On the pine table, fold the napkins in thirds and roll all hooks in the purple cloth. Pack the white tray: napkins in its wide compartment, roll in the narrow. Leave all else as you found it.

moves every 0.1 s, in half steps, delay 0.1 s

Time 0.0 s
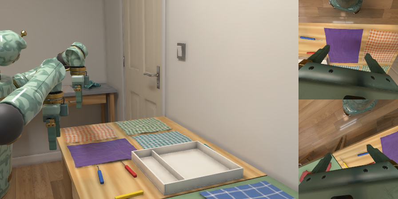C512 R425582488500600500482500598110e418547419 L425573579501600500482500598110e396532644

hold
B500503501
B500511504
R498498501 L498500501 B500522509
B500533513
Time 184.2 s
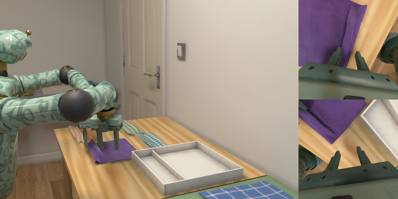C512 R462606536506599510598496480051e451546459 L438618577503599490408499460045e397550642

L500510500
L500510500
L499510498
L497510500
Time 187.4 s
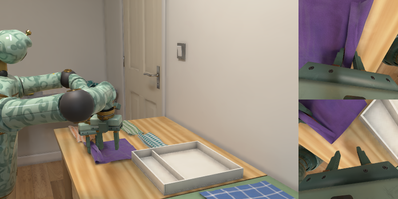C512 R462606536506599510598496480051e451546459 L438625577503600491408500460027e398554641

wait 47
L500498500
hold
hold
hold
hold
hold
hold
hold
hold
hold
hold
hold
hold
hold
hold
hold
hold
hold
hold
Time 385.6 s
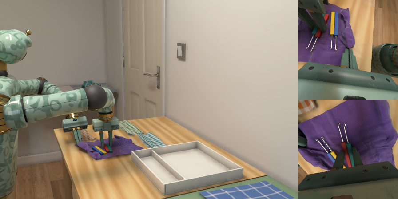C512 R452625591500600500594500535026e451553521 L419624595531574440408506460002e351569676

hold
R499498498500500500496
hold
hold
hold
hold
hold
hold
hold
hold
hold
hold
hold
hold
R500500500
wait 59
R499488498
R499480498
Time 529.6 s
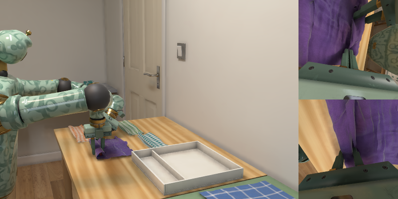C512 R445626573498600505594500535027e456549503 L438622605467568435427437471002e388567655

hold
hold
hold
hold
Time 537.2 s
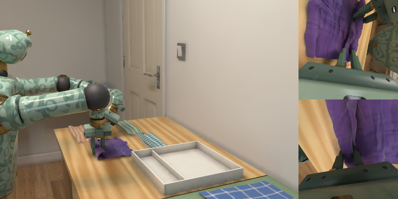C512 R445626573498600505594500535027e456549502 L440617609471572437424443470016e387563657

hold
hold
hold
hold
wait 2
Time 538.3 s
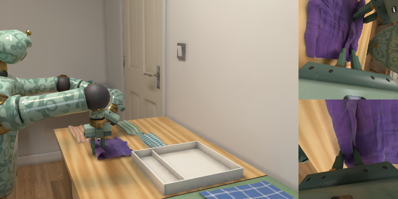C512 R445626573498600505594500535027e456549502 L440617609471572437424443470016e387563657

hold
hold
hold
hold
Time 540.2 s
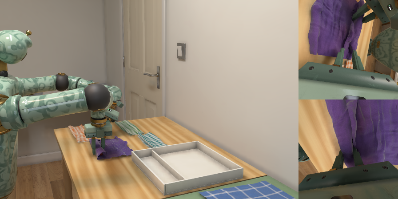C512 R445625573494600503593504536027e456549503 L441613611479577440418452467025e383560660

R500494500495496514500 L495476506512500476500e468474524
R500494500492498516500 L491478502513502475504e466472524
R499492498490498520500 L486480498515502473500
R500492500490498523500 L485482497518502474504
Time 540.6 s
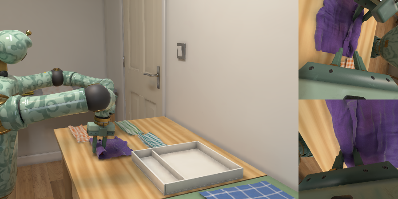C512 R445624573483598498591517537027e456551505 L439609612494585448411472465033e375554665

R500492500490500526500 L482484496521502471500
R500492500488500527497 L479486493521502471503
R500492500488498527500 L479488493522500473500
R500492500488498527500 L481492492522500473500
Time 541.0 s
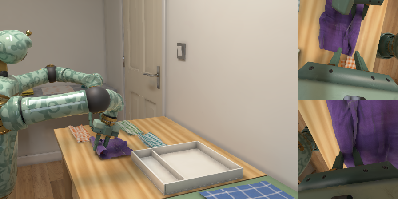C512 R445622573464593490586537536027e455553510 L435606611512592462407497463040e367550669

R502492499488500527500 L483496491522500473500
R500490500488500527500 L485498487522498473504
R500490500488500527500 L484500482522496473500
R502490499486500528500 L484500477522496473500
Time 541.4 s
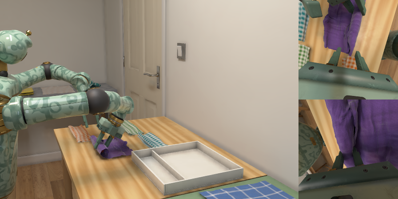C512 R446621573446582483576556532027e453556517 L432606608531592478410522463044e363547671

R502492499488500527500 L488502471522496473500
R500492500490500526500 L492502471522494473500
R500494500492500519500 L497502470522494476500
R500494500494498512500 L503502468518494478503
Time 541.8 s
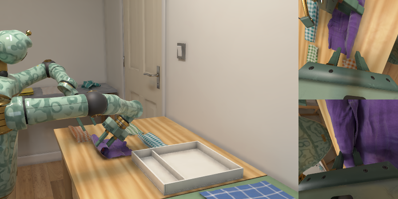C512 R446619574432570477565571527027e450561525 L430606602549587494418544465044e369543667

L512506460518494481500e568478447
R499498498500500503500 L519510450519492482500
L528512438519492482500
R499500498 L530516434519492485500
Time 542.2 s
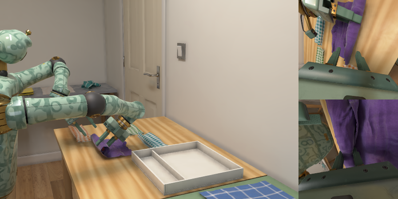C512 R446619573431568476563573527027e449561527 L434608592561579508427560468047e386539653

L524516443514494489500
L515510458509496493500
L508504478
L502500493
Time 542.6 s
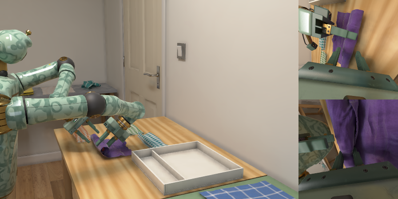C512 R446619573431568476563573527027e449561527 L438611583564575517431566470047e397539638

hold
hold
hold
hold
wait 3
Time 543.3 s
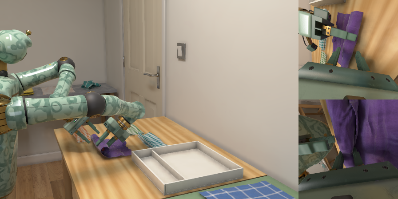C512 R446619574431568476563573527027e449561527 L439611583564575516431566470047e396539639

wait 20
L500500500
L503504500
L506508501
L507508502
L507508502
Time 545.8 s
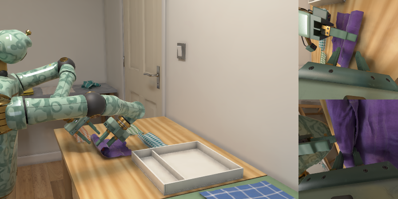C512 R446619574431568476563573527027e449561527 L439612583564575516431566470047e397540639

L507508502
L506508501
L506506501
L504508502
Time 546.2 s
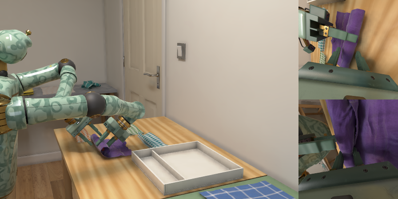C512 R446619574431568476563573527027e449561527 L441614584564575516431566470047e397541639

L504508502
L507508502
L507506502
L507508502
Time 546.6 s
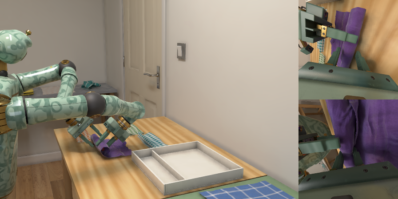C512 R446619574431568476563573527027e449561527 L443616585564575516431566470047e398543639

L506508501
L506508501
L506506501
L507506502
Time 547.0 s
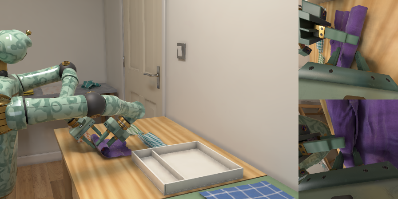C512 R446619574431568476563573527027e449561527 L444618585564575516431566470047e398544639

L507508502
L504508502
L503506500
hold
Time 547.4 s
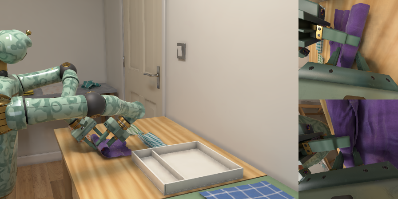C512 R446619574431568476563573527027e449561527 L446620585564575516431566470047e398546639

hold
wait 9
L498498501500500500497
hold
L499498498502500499497
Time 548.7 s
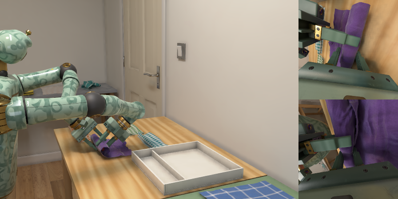C512 R446619574431568476563573527027e449561527 L446620586564575516431566470044e398546639

hold
L499498498500500500497
hold
L498500501500500500497
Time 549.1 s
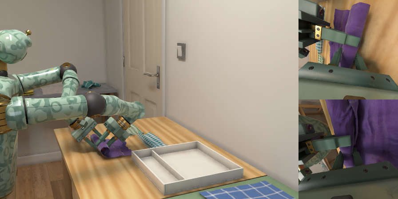C512 R446619574431568476563573527027e449561527 L446620585564575517431566470038e398546639

hold
L499498498500500500497
L499498498
L499498498500500500497
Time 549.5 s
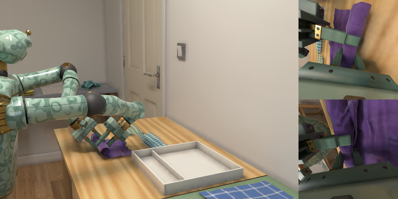C512 R446619573431568476563573527027e449561527 L446620585564575517431566470032e398546639

hold
R500498500500500500497 L500500500500500500497
hold
L499498498500500500497
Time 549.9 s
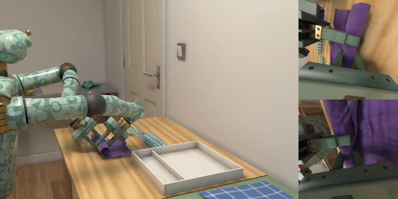C512 R447619573431568476563573526027e449561527 L446620586564575517431566470028e398546639

hold
L499498498500500500497
hold
hold
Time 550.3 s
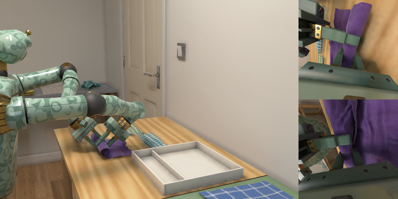C512 R447619573431568476563573526027e449561527 L446620586564574517431566470028e398546639

hold
hold
hold
hold
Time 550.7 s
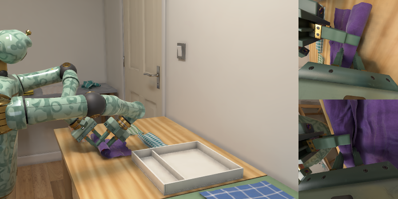C512 R447619573431568476563573526027e449561527 L446620586564574517431566470028e398546639

hold
hold
hold
hold
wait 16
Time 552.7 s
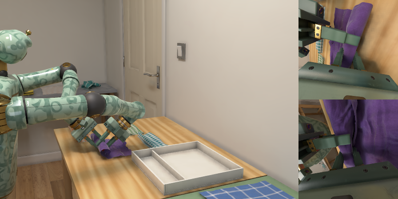C512 R447619573431568476563573526027e449561527 L446620586564574517431566471028e398546639

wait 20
R497498500501500502510
R497498500501500502506
hold
L499498498499500498497
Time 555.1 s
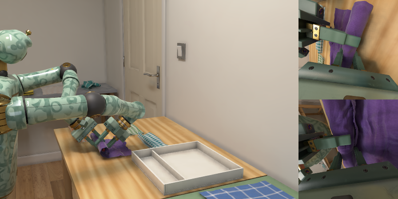C512 R446619573431568476563573527034e449561527 L446620586564575517431566470028e398546639

R497500500500500500510 L499498498499500498497
L499498498500500500497
L499498498500500500497
R500498500
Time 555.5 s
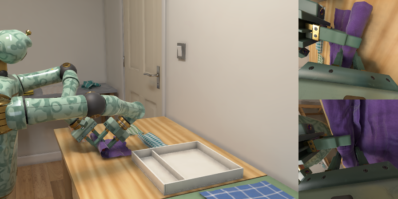C512 R446619574430568476563573527044e449561527 L446620585565574517431566470027e398546639

L497500500500500500497
hold
hold
L500498500500500500497
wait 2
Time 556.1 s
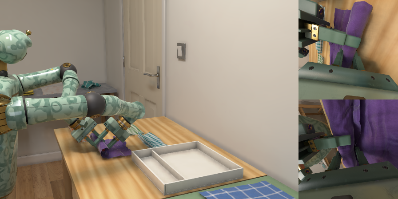C512 R446619574430568476563573527044e449561527 L446620586565574517431566470027e398546639

R507490502504500495500 L499498498500500500497
R515482506504500489500
R519478508505500486500
R518478507506500488500 L500498500
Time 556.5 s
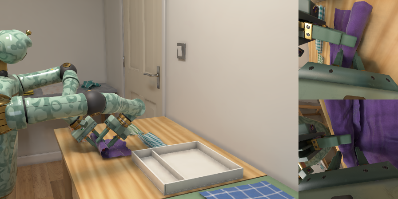C512 R449616575435573478567569528044e449558527 L446620585564575517431566470027e398546639

R515480503506500488500
R513482500505500486500
R512482493507500487500 L497498500498500501500
R514480482509500488500
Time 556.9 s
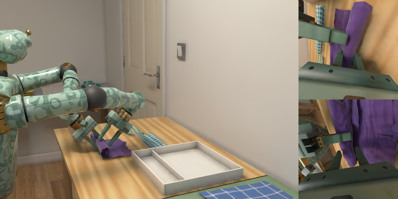C512 R452612575442579481573561531044e450554523 L446620586564575517431566470027e398546639

R519482465510502487500 L499498498496500505497
R523482454510504487500 L499498498496500508500
R527484444510504487500 L499498498496500511500
R529484440513504487500 L496500498496500511500
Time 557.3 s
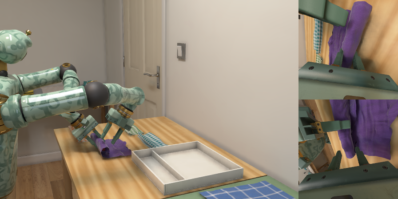C512 R457609566450586489579551534044e455548508 L446620585560579515428561468027e397546641

R526486442513504487500 L497500500495500514500
R522488447512502486500 L499500498494500515500
R519492455512502483500 L497500500492500516500
R516494462512502480503 L496498498490500520500
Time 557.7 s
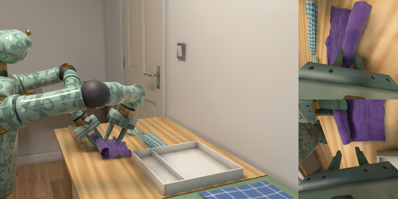C512 R462607554459591498585539536044e457545490 L445620585551585511422552466027e396547643

R513494465513500477500 L496500498490500526500
R510494467513500477500 L496500498489500529497
R508494471512500476500 L494500499486500531500
R503496475512500476500 L494498499484500532497
